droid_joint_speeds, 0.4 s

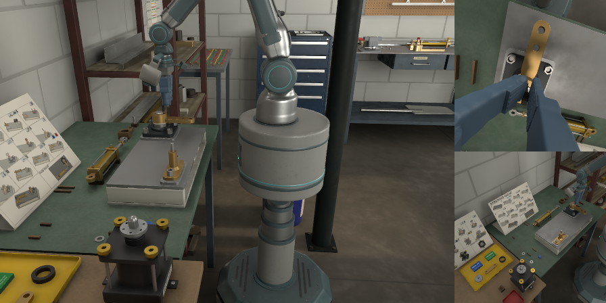R joints -5 13 124 0 44 3, 443 37 1025, -1 0 -100, -3 100 0, 7. Torso joints 207. Base. Camera 56 1380 1441, 11 -91 -41, -99 -12 0

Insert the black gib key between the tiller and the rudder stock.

[0.00, 0.02, 0.01, 0.00, -0.03, 0.00, 1.00, 0.000, 0.000, 0.000, 0.000]
